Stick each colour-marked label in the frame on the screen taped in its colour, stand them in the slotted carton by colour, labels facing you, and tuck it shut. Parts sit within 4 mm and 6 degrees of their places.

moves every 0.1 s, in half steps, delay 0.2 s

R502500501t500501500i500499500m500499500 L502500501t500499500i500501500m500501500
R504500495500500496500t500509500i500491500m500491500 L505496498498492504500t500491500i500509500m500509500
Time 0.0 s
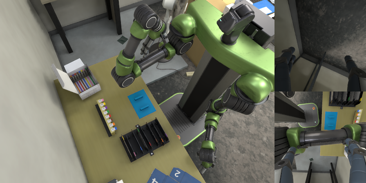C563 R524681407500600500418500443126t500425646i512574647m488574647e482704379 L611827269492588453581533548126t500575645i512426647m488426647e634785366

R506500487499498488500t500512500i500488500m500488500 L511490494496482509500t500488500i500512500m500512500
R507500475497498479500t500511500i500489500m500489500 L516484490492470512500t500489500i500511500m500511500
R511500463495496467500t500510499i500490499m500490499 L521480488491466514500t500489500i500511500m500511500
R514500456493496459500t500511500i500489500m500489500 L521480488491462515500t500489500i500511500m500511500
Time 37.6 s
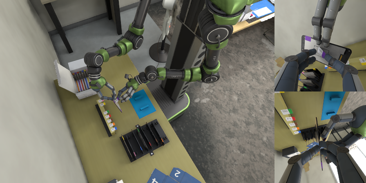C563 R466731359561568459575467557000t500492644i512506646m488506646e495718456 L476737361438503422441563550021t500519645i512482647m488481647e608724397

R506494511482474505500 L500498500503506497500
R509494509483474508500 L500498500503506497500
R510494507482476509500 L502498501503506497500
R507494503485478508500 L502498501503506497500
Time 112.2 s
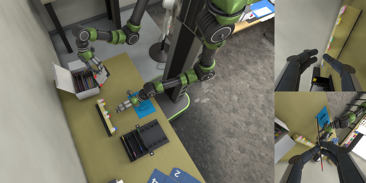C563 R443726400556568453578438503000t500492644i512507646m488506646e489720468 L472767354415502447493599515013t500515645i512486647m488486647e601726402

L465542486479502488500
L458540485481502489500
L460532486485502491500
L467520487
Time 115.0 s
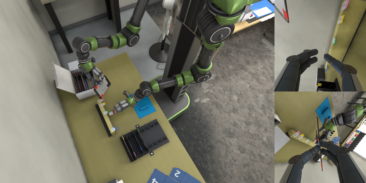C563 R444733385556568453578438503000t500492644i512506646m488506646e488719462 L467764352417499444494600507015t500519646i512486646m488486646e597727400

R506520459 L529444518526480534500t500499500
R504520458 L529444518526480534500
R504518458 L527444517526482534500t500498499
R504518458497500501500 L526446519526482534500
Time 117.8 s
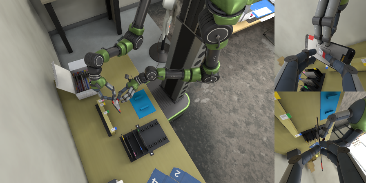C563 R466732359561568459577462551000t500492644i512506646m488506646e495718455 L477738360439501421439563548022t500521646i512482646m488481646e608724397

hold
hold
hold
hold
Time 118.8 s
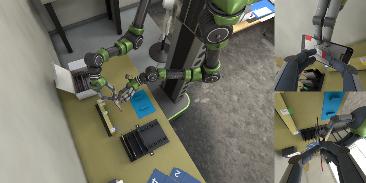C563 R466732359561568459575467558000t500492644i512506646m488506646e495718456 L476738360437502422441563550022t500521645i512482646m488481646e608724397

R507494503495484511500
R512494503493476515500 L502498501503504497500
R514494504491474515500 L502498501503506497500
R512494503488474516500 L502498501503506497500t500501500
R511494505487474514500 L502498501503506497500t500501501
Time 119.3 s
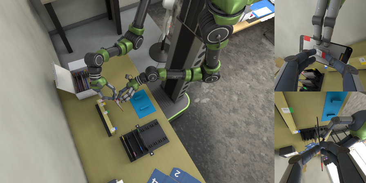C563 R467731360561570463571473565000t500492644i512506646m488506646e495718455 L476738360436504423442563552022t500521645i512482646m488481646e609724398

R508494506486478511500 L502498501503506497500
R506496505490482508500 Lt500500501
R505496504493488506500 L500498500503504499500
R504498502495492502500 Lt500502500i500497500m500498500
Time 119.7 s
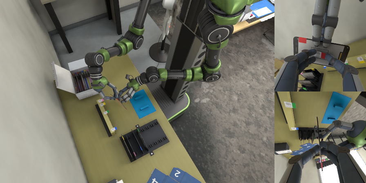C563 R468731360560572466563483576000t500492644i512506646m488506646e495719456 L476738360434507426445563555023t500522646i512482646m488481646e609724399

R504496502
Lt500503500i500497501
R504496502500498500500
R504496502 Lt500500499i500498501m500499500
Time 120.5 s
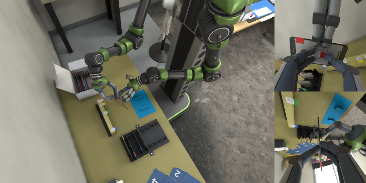C563 R469730360561572468559486579000t500492644i512507646m488506646e495718456 L476737360433508427446562556027t500523645i512479647m488479646e610724399

hold
R504490500499498502500 L501498503501500498500
R505482498499496502500
R505476498
R503476495497496501500 L501498503500502500500
R492484485 L506498507
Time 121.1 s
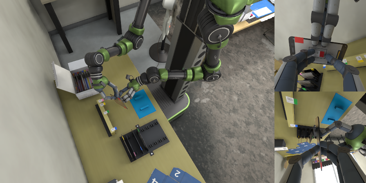C563 R469729360560573468559486580000t500492644i512507646m488506646e494718455 L476737360433508427446563556027t500522645i512478647m488479646e610724399

R483492475 L511498514i500501500
R481496478500500500500 L511498514
R489498486 Li500501500
hold
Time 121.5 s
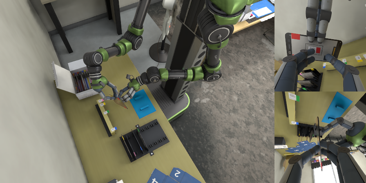C563 R468726358561573468558487581000t500492644i512507646m488506646e493717453 L477737361432508427447563557027t500522645i512478647m488479646e610724399

hold
hold
R481498498 L512496492513490501500t500496500i500505500m500504500
R463498494499500502500 L523494480526482501500t500495500i500506500
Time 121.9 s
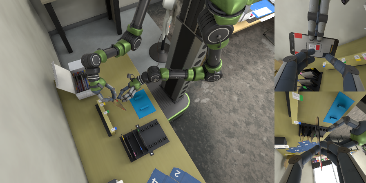C563 R467726356561573468558487581000t500492644i512507646m488506646e492715451 L478737362432508427447563557026t500522645i512479647m488479646e611723399

R446494503498504508500 L530494470537476502500i500506500m500505500
R440490521499508517500 L532494464540472503500t500499500i500501499m500501500
R439484540498512523500 L533494462542472504500t500494498i500505498m500505499
R443480555498516528500 L535494463543470502500t500498500i500501500m500502500
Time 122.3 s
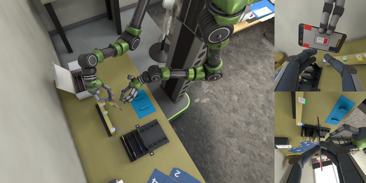C563 R459726356558575467559489580000t500492644i512507646m488506646e489714450 L482737357440520422440552560017t500518645i512484647m488483646e611723400

R446480565499518530500i500484492m500482490 L535494463543472502500t500495498i500505499m500504499
R447480566502518529500 L533496462543472502500t500491496i500509497m500508497
R446484565504518529500 L531498462542470504500t500499500i500501500m500501500
R446488565507518528500 L530498459542470504500t500496499i500503499m500504499
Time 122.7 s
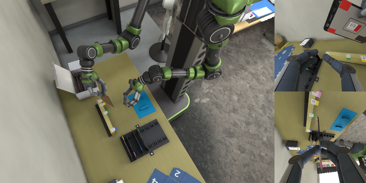C563 R450723365542583462567500574000t500492644i512507646m488506646e490717456 L487737351452539421429536561007t500512643i512489645m488487645e610724403

R444492564508518526500 L530500459541470501500t500506503i500494502m500496502
R444494564511520525500 L530500459541472501500
R444496564511520523500 L530502459543472502500
R444500564514520522500 L531504457543472502500i500498501
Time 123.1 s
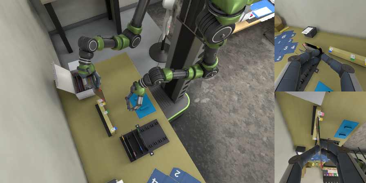C563 R441722374527588462573507568000t500492644i512507646m488506646e491718459 L492737345463554425420523556006t500512644i512489645m488488646e606725405

R445506562518520519500 L529504456543470502500
R444510560518520517500 L527506455543470502500
R442514559521520516500 L527508455540470503500
R442518559522520515500 L528510454540472503500
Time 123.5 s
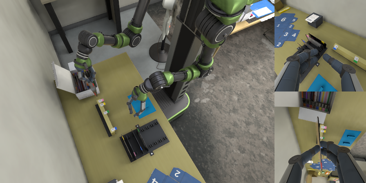C563 R431722384512594467579511560000t500492644i512507646m488506646e492720462 L497739338473571435412509546013t500516645i512485647m488486646e599726406

R443524557525520512500 L528510454543472502500
R443528555526518510500 L528510454543472502500
R442532553529518509500 L526512453543470502500
R443536551531516505500 L526514453543470502500
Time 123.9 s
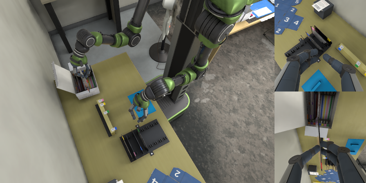C563 R420727394501598480585510551000t500492644i512507646m488506646e490719463 L502741330482586453405497530013t500516645i512485647m488486646e588728403

R447540548531516504500 L525516452543470502500
R448542544533514500500 L525516452543472502500
R452544542534514498500 L525518452541472501500
R454544538535512496500 L525520452541472501500
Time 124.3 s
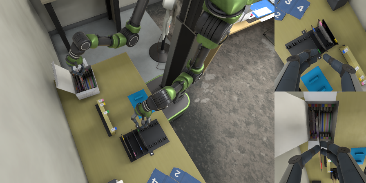C563 R411733403498600497590503544000t500492644i512507646m488506646e487718461 L506744322487595473401490512013t500516645i512485647m488486646e581728396

R461538532530510496500 L525522452540470503500
R469532525526506497500 L525522450542470504500
R481520518516504499500 L524524449543470502500
R491510509509502500500 L524524449543472502500
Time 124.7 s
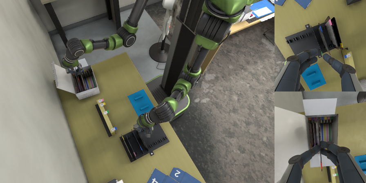C563 R404740408501599515592493539000t500492644i512507646m488506646e482714458 L509748315488599494401488494013t500516645i512485647m488486646e576728388

L521526450543472502500
L523526451542472504500
L521528450540472503500
L521530450540472503500
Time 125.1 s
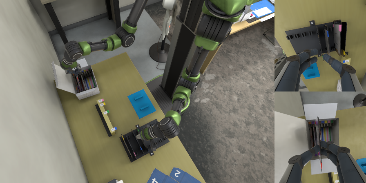C563 R402742409501598519592492538000t500492644i512507646m488506646e481714457 L512752308486598514403490477013t500516645i512485647m488486646e573726380

L520530452541472501500
L518528456537474502500
L513520468526482501500
L508510484
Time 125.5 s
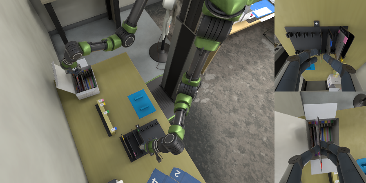C563 R402742409501598519592492538000t500492644i512507646m488506646e482714457 L516757299480591536409497459013t500516645i512485647m488486646e571723367

hold
hold
hold
hold
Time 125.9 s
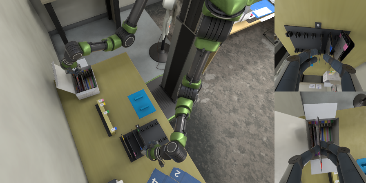C563 R402742409501598519592492538000t500492644i512507646m488506646e482714457 L516759297479589541411499455013t500516645i512485647m488486646e571722364

R501514503 L502506501
R501534503 L502516501
R501558503 L502528501498498499500
R501574503501500498500 L501536503
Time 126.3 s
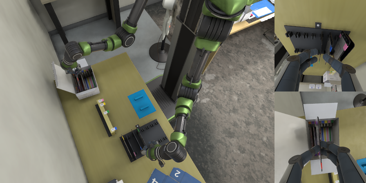C563 R402744409501598519592492538000t500492644i512507646m488506646e482714458 L517760297479589540411499455013t500516645i512485647m488486646e571722364

R502570501 L501538503
R503558499500500500500 L501538503t500496500i500505500m500504500
R504544495 L499532502
R504536495497500501500 L499528502t500496500i500506500m500505500
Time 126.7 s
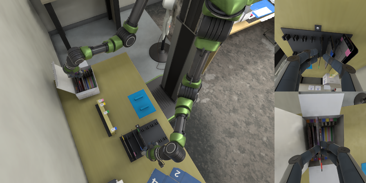C563 R402754409502598519592491537000t500492644i512507646m488506646e483715458 L517765297479589540411499454013t500516645i512485647m488486646e571722365

R501532498492500498500 L499518502t500496500i500506500m500505500
R496534505485500495500 Lt500496500i500506500m500505500
R491536514479500493500 Lt500496500m500505500
R490536517476500491500 L499498502t500497499i500503499m500502499
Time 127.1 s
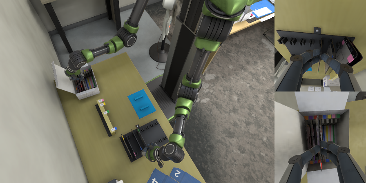C563 R403760408502598517592491538000t500492644i512507646m488506646e484716459 L516770297479589540411499454002t500511645i512492647m488491647e571722365

R492526516479500493500 Lt500489494i500509495m500508496
Lt500482490i500515492m500513493
Lt500480488i500517491m500516492
L502498501
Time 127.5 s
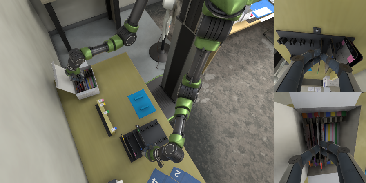C563 R401766410507600506592491539000t500492644i512507646m488506646e484717463 L516770297479589540411499454000t500509645i512494647m488493646e571722365

hold
Lt500482490i500517491
Rt500509496i500492496m500490495 L501490503
Rt500501500i500499500m500499500 L501474503
R501496503t500499500i500501500m500501500 L501452503
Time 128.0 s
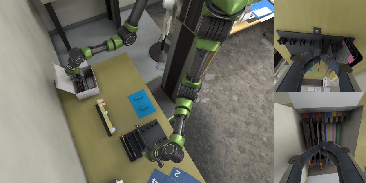C563 R401766410507600504592492539000t500492645i512507646m488506646e484717464 L516770297479589540411499454000t500508644i512494646m488494646e571722365

R501494503t500497500i500503500m500503500 L503430503500502500500
R504472502500502500500 L503408503
R509438500496504500500 L501390507499502502500
R521414497491508500500t500494500i500506500m500508500 L494386513496500505500
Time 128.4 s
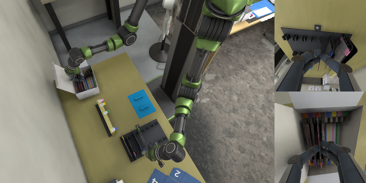C563 R401765410507600504592492538003t500489645i512509646m488508646e484717464 L516760297479589540411499455000t500508644i512494646m488494646e571722364

R536412495484514501500i500506500 L485398522490502507500
R550426492477520502500t500495500i500506500 L473420534484502510500
R561444488470526504500t500497500 L464444545479502512500
R567456485465528504500m500502500 L456462552475502515500
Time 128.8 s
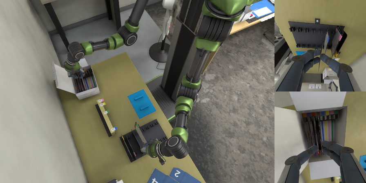C563 R406752409506600496594495533014t500484645i512515646m488515646e487719465 L514744299476591535411494455000t500508644i512494646m488494646e570722365

R570464482463530503500i500501501 L450472556474504519500
R571466480463530503500 L449476558472504518500
R570468477463530503500 L447478557471504520500
R569468475462532502500 L448478555471504520500
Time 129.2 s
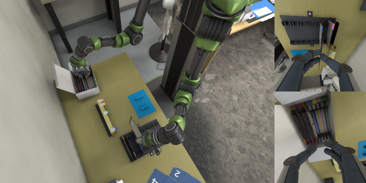C563 R417745405502597476599503517018t500482645i512517647m488517646e497723471 L506739307469592522411480459000t500508644i512494646m488494646e571725375

R568470472462532502500 L448478555471502520500
R567472469462532502500 L450478556472502518500
R566472467463530503500 L450478556472502518500
R564474466463530503500 L450476556471504520500m500517492
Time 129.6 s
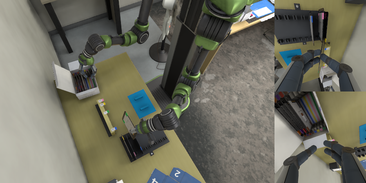C563 R427740400494590457600506498018t500482645i512517647m488517646e507726477 L497735315460591508413465465000t500508644i512494646m488494646e575727385

R561474464463530505500 L448478555471504520500
R560478462463530505500 L450478556471504520500
R556478460463530503500 L449478558472504518500
R554480459465528504500 L450478556469504519500
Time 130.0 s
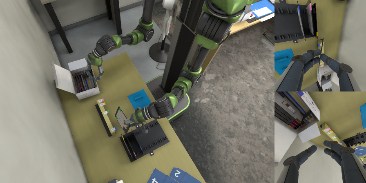C563 R437736394483579441598506480018t500482645i512517647m488517646e515728483 L488732324451587494417451474000t500508644i512494646m488494646e579728394

R552480460466528502500 L448478555471502520500
R550482459465528504500 L448480555471502520500
R548482458468528503500 L450480556471504520500
R547484456467526505500 L450480556471504520500
